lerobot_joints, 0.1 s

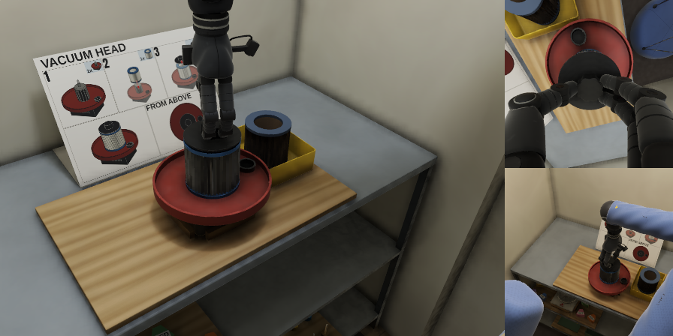R joints 124 17 -120 102 -65 27 13, 746 -11 236, 0 0 -100, -94 34 0, 32, tips 0 -28 175, 15 27 177, -15 27 177. Torso joints 616. Base. Camera 116 386 679, 63 -50 -59, -59 -80 5
{"j1.pos": 123.7, "j2.pos": 17.2, "j3.pos": -120.2, "j4.pos": 102.1, "j5.pos": -64.6, "j6.pos": 27.5, "j7.pos": 12.5, "grip.pos": 21, "thumb_x.pos": 0.0, "thumb_y.pos": -28.2, "thumb_z.pos": 175.3, "index_x.pos": 15.2, "index_y.pos": 26.8, "index_z.pos": 177.3, "middle_x.pos": -15.2, "middle_y.pos": 26.7, "middle_z.pos": 177.3, "t1.pos": 616.1, "forward.pos": 0.0, "left.pos": 0.0, "turn_left.pos": 0.0}

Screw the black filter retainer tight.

{"j1.pos": 121.9, "j2.pos": 18.2, "j3.pos": -117.4, "j4.pos": 102.0, "j5.pos": -67.4, "j6.pos": 26.3, "j7.pos": 35.8, "grip.pos": 11, "thumb_x.pos": 0.0, "thumb_y.pos": -1.5, "thumb_z.pos": 164.3, "index_x.pos": 15.2, "index_y.pos": 4.9, "index_z.pos": 169.5, "middle_x.pos": -15.2, "middle_y.pos": 6.0, "middle_z.pos": 169.3, "t1.pos": 616.4, "forward.pos": 0.0, "left.pos": 0.1, "turn_left.pos": 0.0}
